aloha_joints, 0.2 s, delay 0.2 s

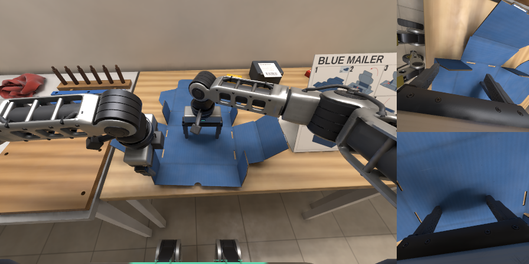R joints 69 12 -86 77 70 -85 66, 462 -13 15, 1 0 -100, 1 100 0, 99. L joints 69 43 -85 132 60 -93 -3, 342 124 90, 23 0 -97, 97 -1 23, 101. Torso joints 408. Base. Head 0 52. Camera 113 0 475, 62 0 -79, 0 -100 0
[1.209, 0.754, -1.482, 2.309, 1.039, -1.618, -0.055, 0.92, 1.198, 0.210, -1.502, 1.343, 1.215, -1.478, 1.144, 0.90, 0.408, 0.000, 0.000, 0.000, 0.000, 0.905]

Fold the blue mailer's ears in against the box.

[1.258, 0.739, -1.448, 2.230, 1.028, -1.608, -0.120, 0.91, 1.182, 0.207, -1.512, 1.325, 1.209, -1.458, 1.132, 0.91, 0.407, 0.000, 0.000, 0.000, 0.000, 0.905]
